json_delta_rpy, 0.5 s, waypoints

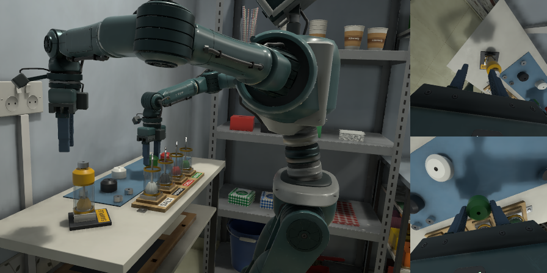R 480 -61 71, 0 0 -100, -16 -99 0, 51. L 469 387 211, 0 0 -100, 51 -86 0, 47. Base. Camera -21 978 369, 28 -94 -18, -96 -29 5

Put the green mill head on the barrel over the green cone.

{"right": {"position": {"x": -73.3, "y": -79.4, "z": 117.5}, "rotation": {"roll": 0.0, "pitch": 0.2, "yaw": 0.0}, "grip": 0.37}, "left": {"position": {"x": -0.1, "y": -0.2, "z": 0.2}}, "base": {"forward": -0.1, "left": 0.0, "turn_left": 0.0}}
